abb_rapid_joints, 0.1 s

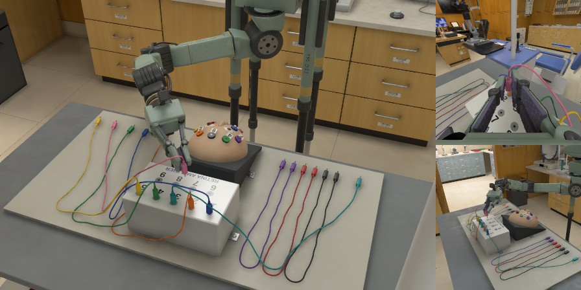R joints 55 85 -68 89 -79 40 -14, 932 31 223, 70 65 -30, 68 -74 -3, 11. Torso joints 618. Base. Camera 1649 409 896, -73 -30 -62, -37 93 -2
MoveAbsJ [55.4,85.3,-68.5,89.2,-78.8,40.5,-14.2], vmax, fine, tool0;
g_MoveTo 10.7;
Set_torso [618.2];
Set_base [0.0,0.0,0.0];

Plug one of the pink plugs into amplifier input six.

MoveAbsJ [56.6,83.1,-71.5,96.4,-85.2,33.2,-10.5], vmax, fine, tool0;
g_MoveTo 0.0;
Set_base [-0.1,0.0,0.0];
